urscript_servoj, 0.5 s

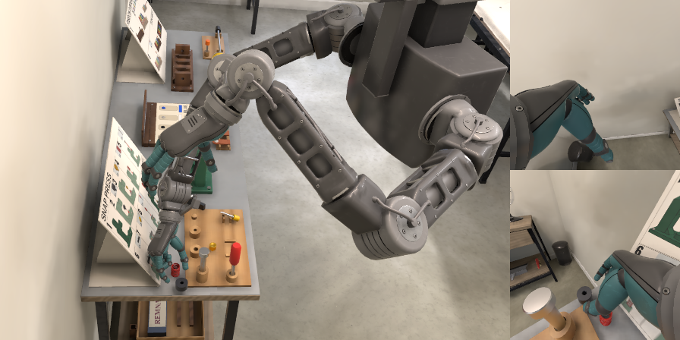R joints 66 19 -135 55 48 21 87, 544 -73 57, -23 54 -81, 92 38 0, 32, tips 15 14 125, 15 79 125, 6 43 74, -10 40 66. L joints 83 28 -48 87 51 -102 40, 633 160 642, 0 0 -100, -100 0 0, 96, tips 15 12 123, 21 -106 124, 4 -106 125, -13 -107 122. Torso joints 545. Base. Camera 911 862 1319, -39 -65 -65, -90 42 12
servoj([1.1548, 0.3366, -2.3499, 0.9539, 0.8453, 0.3604, 1.5245]) # right
rq_move(170) # right
set_thumb([0.015, 0.014, 0.125]) # right
set_index([0.015, 0.079, 0.125]) # right
set_middle([0.006, 0.043, 0.074]) # right
set_ring([-0.010, 0.040, 0.066]) # right
servoj([1.4566, 0.4932, -0.8440, 1.5200, 0.8872, -1.7792, 0.7044]) # left
rq_move(0) # left
set_thumb([0.015, 0.012, 0.123]) # left
set_index([0.021, -0.106, 0.124]) # left
set_middle([0.004, -0.106, 0.125]) # left
set_ring([-0.013, -0.107, 0.122]) # left
set_torso([0.545])
set_base([0.000, 0.000, 0.0000])

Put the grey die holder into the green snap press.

servoj([1.1174, 0.3193, -2.3244, 0.9165, 0.8260, 0.3666, 1.5168]) # right
set_index([0.016, 0.079, 0.125]) # right
set_ring([-0.009, 0.040, 0.066]) # right
set_base([0.000, 0.000, -0.0001])
